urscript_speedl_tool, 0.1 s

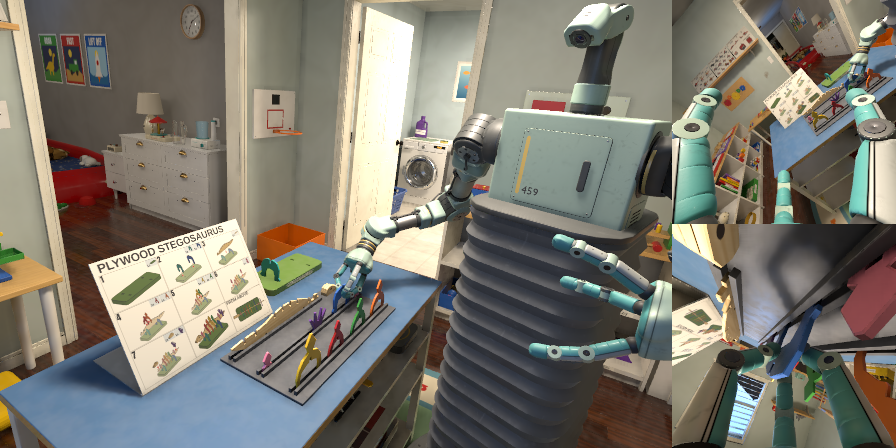R 66 583 1067, -40 64 -65, 85 0 -52, 2, tips 0 -13 146, 6 5 145, -5 4 145. L 316 237 472, -76 7 65, 65 16 74, 142, tips 0 82 147, 71 -41 147, -71 -41 147. Base. Camera 652, 2 32 95, 100 -7 0

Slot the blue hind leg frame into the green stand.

speedl(in_tool([-0.065, 0.003, -0.053, 0.00, 0.00, 0.00]), a=5) # right
rq_move(224) # right
set_thumb([0.000, 0.017, -0.009]) # right
set_index([-0.018, -0.007, -0.017]) # right
set_middle([0.015, -0.008, -0.010]) # right
speedl(in_tool([0.000, 0.000, 0.000, 0.00, 0.00, 0.00]), a=5) # left
rq_move(0) # left
set_thumb([0.000, 0.000, 0.000]) # left
set_index([0.000, 0.000, 0.000]) # left
set_middle([0.000, 0.000, 0.000]) # left
set_base([0.000, 0.000, 0.00])
